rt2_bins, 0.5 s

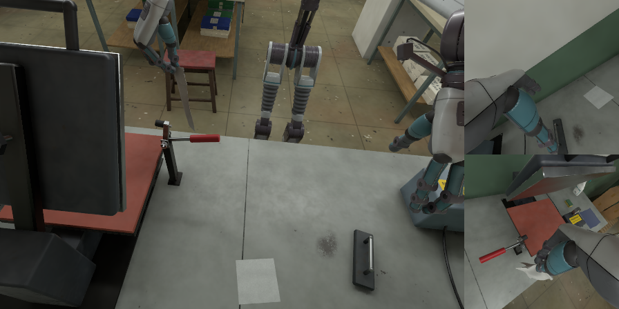R 551 -457 1180, -14 33 -93, 50 -79 -35, 0, tips 21 51 154, 33 65 155, 7 62 155. L 857 87 1187, 0 0 -100, -100 0 0, 119, tips 22 14 152, 30 -130 154, 6 -130 154. Camera 1168 -259 1574, -63 -1 -78, -8 99 6

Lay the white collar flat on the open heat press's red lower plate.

0 162 72 114 117 115 128 255 128 128 128 128 128 128 128 128 128 128 127 128 128 128 128 0 128 128 128 128 128 128 128 128 128
